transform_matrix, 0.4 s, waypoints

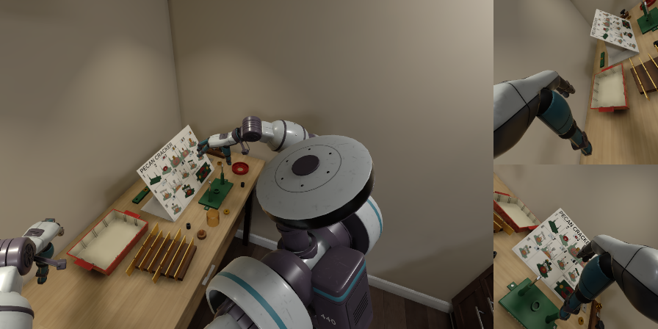R 689 -241 250, 30 -2 -95, 78 58 23, 119, tips 21 -14 152, 30 130 154, 6 130 154. L 639 448 281, 27 13 -95, -80 59 -15, 119, tips 21 14 152, 30 -130 154, 6 -130 154. Base. Camera -61 406 1011, 51 -59 -63, -73 -68 6
right matrix: -0.549 0.781 0.297 0.689 0.814 0.580 -0.021 -0.241 -0.189 0.231 -0.955 0.250; gripper: 0.119; thumb: 0.021 -0.014 0.152; index: 0.030 0.130 0.154; middle: 0.006 0.130 0.154
left matrix: -0.542 -0.796 0.269 0.639 -0.799 0.588 0.127 0.448 -0.259 -0.147 -0.955 0.281; gripper: 0.119; thumb: 0.021 0.014 0.152; index: 0.030 -0.130 0.154; middle: 0.006 -0.130 0.154
base: 0.000 0.000 0.000

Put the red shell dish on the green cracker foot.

right gripper: 0.096; index: 0.024 0.130 0.153; middle: 0.007 0.065 0.125
left matrix: -0.542 -0.796 0.270 0.640 -0.799 0.588 0.127 0.448 -0.259 -0.147 -0.955 0.281; thumb: 0.021 0.013 0.152
